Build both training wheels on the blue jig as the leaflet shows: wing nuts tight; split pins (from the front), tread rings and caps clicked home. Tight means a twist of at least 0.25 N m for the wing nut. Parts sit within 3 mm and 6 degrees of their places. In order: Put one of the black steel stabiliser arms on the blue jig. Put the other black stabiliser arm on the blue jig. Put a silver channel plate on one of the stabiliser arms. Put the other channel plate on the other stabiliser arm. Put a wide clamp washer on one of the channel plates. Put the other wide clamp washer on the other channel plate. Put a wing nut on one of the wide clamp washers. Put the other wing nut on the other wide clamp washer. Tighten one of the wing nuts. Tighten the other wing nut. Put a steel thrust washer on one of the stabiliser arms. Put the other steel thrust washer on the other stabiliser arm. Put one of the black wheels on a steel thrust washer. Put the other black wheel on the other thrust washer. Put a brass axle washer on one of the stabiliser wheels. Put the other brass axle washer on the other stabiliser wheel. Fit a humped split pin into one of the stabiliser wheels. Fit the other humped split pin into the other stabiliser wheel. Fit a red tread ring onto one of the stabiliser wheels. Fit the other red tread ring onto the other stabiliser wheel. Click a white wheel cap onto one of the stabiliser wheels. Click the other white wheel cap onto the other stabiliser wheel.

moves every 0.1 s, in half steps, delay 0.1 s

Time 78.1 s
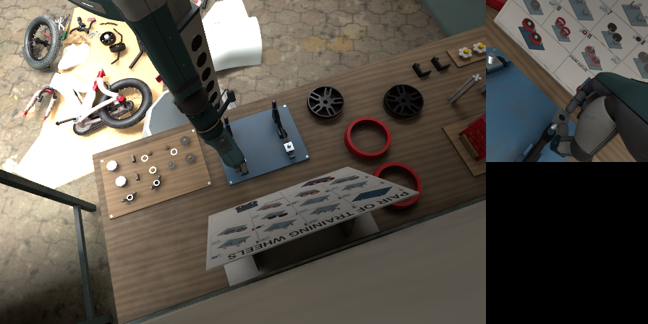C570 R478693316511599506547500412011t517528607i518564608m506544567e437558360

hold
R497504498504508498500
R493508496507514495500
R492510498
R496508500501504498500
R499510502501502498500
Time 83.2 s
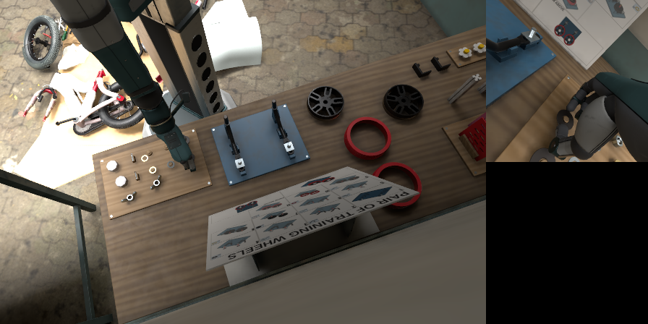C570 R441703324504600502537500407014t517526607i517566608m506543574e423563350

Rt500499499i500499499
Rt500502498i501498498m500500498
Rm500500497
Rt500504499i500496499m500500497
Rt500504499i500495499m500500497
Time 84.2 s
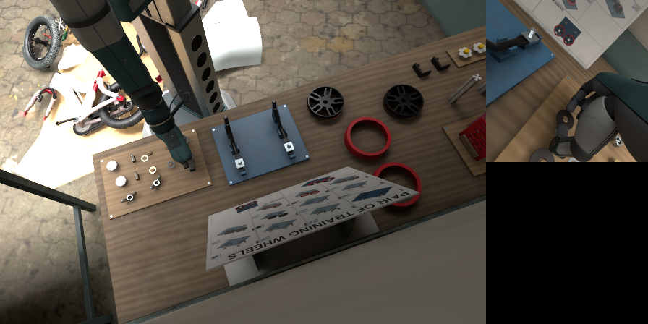C570 R440703324504600502537500407013t518526607i518565608m506544568e423562350

R526438503500494500500
R553434505500488500500m500501498
R581456507500482500500
R600482507500478500500
R611498508500478500500
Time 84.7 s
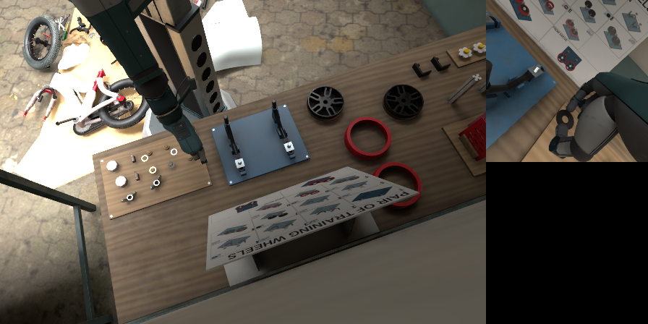C570 R453690324504600502546500411014t518526607i518565608m506545564e427550357

R612500509500478500500
R613500512500480500500
R613498512500480500500
R614498510500482500500
R614498510501482498500
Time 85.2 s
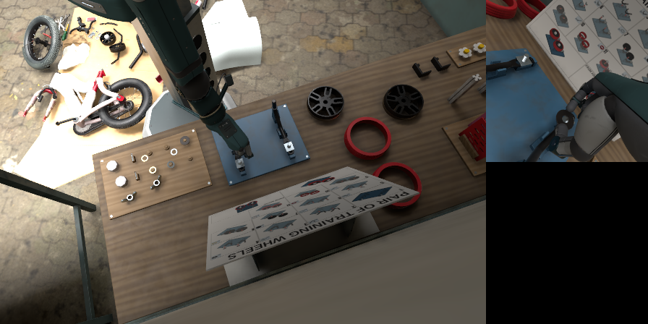C570 R482690326503600503562500422014t518526607i518565608m506545564e440553364

R613500512501484498500
R611502511498484499500
R601514512498486499500
R586526510498490499500
R552520507501494498500
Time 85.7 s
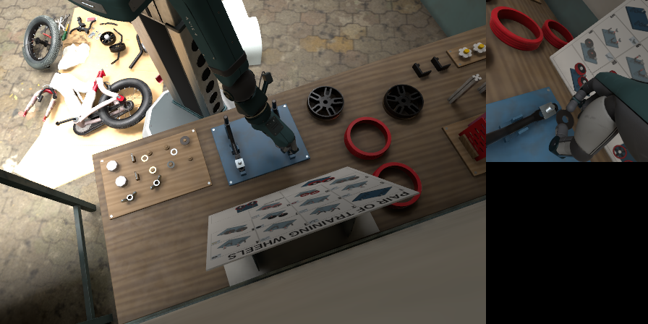C570 R509692328503600504573500431014t518526607i518565608m506545564e450561371

R518508501
hold
hold
R499502502503510490500
R500504504506518485500
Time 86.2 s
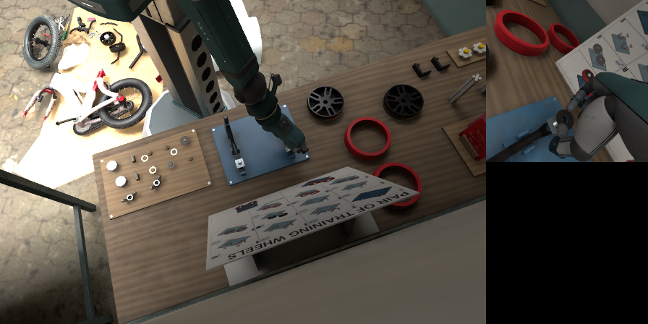C570 R514694328504600504573500432014t518526607i518565608m506545564e453566372

R498506503506514490500
R497506501503506495500
R498508499
R500512500
R500516500
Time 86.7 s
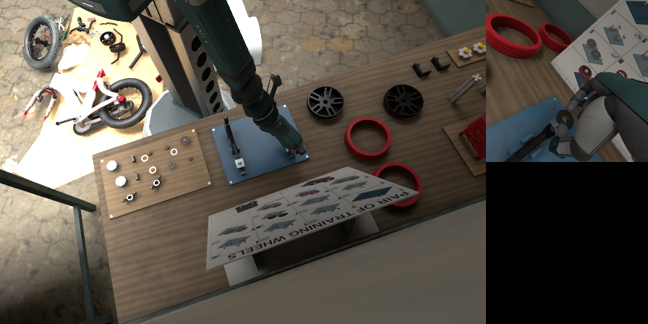C570 R514696329511599506567498426014t518526607i518565608m506545564e453568372

R500518500500500500500i500496498
R500512500t500501500i500499500
Rt500499500i500501500
Rt500496501i500503500
Rt499494500i499506500
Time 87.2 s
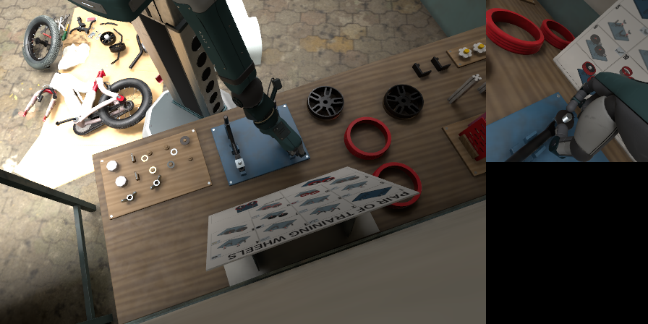C570 R514699329511599506567498426015t518526607i517566608m506545564e453571371

Rt499495500i499507500m500499504
Rt499497499m500500506
Rm500500506
Rm500500506
hold
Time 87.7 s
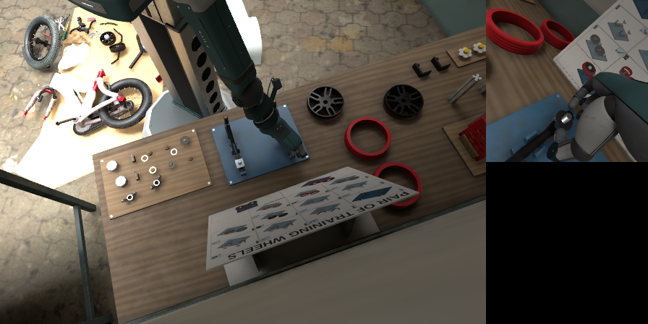C570 R514699329511599506567498426024t516520607i516573608m506544570e453570371

hold
R499484502
R497464501t500501500m500500501
R491434499
R480412502
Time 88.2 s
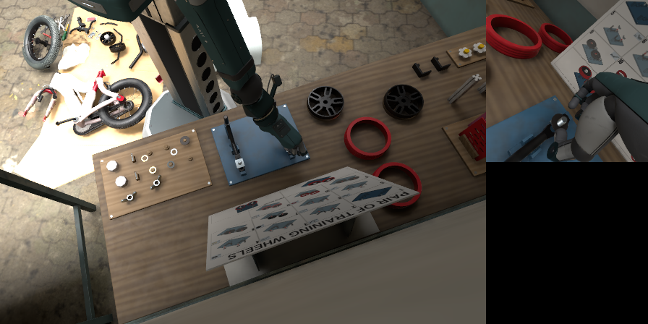C570 R514694329511599506567497426024t516520607i516573608m506544574e453567372

R458410506499502502500
R435424509501504503500
R414450508501506503500
R402474510500508504500
R395490511500510504500
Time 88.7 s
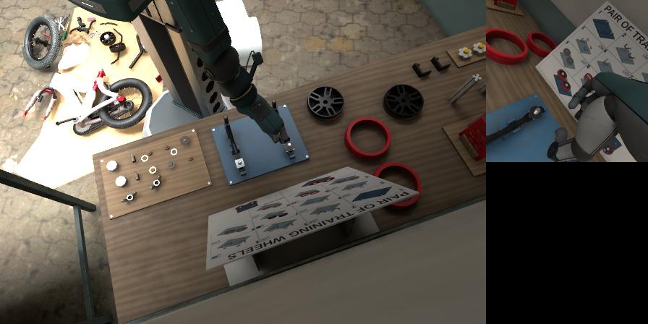C570 R498675331510599505564497423023t516521607i516574608m506544574e444546374

R395496511500510504500
R392500512500510504500
R392502512500512504500
R391502509500514504500
R392500507500514504500
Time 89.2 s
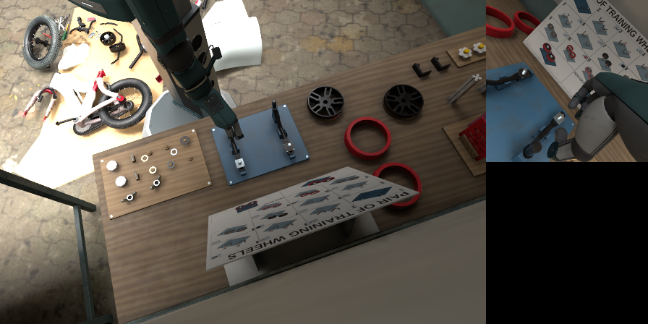C570 R471674334508600504556499417023t516521607i516574608m506544574e435538371

R391500509500514504500
R393502510498516503500
R393512510500518504500
R401528508500518504500
R425558505501514503500
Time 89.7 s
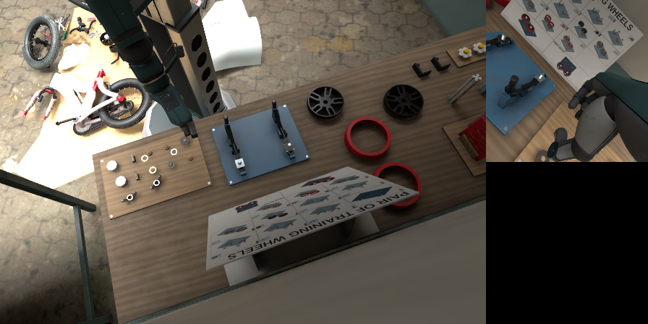C570 R444676337505600502544500410023t516521607i516574608m506544574e424535365

R452578503499508502500
R477558500499504502500
R491522499
hold
hold
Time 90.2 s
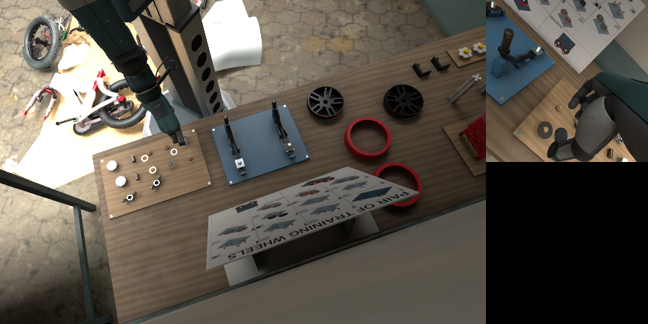C570 R435688338504600502539500408023t516521607i516574608m506544574e422548356

hold
hold
R500530500
R503558499
R503564499
